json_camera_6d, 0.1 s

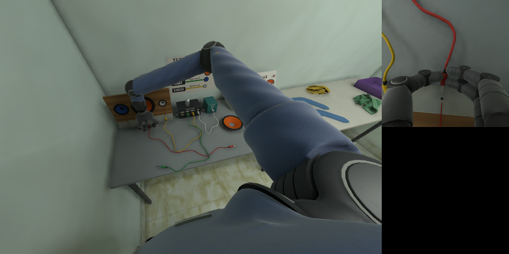R -314 5 973, -4 56 83, -94 25 -22, 5, tips 0 -16 159, 15 11 161, -15 11 162. Base. Head -25 48. Camera 766, 0 -67 -74
{"arm": {"position": [-0.314, 0.005, 0.973], "rotation": [0.326, 0.789, -0.521, -0.944, 0.248, -0.216], "gripper": 0.005, "thumb": [0.000, -0.016, 0.159], "index": [0.015, 0.011, 0.161], "middle": [-0.015, 0.011, 0.162]}, "base": [0.000, 0.000, 0.000], "head": [-0.431, 0.831]}

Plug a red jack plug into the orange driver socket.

{"arm": {"position": [-0.317, 0.001, 0.975], "rotation": [0.326, 0.789, -0.521, -0.945, 0.247, -0.216], "gripper": 0.000, "thumb": [0.000, -0.011, 0.156], "index": [0.015, 0.007, 0.158], "middle": [-0.015, 0.005, 0.159]}, "base": [0.000, 0.000, 0.000], "head": [-0.429, 0.831]}
